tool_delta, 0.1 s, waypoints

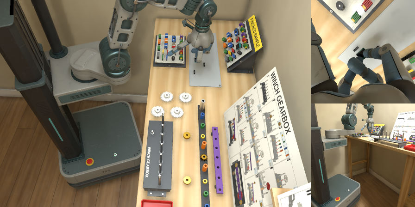R 184 849 881, 1 100 0, 100 -1 -6, 84, tips 0 -126 136, 14 0 154, 0 -23 110, -13 0 154. Base. Camera 1725, -1 81 59, 100 1 0

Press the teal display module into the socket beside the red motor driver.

R570412499501500499501t500500500i486500491m500500499r514500491 B501500500
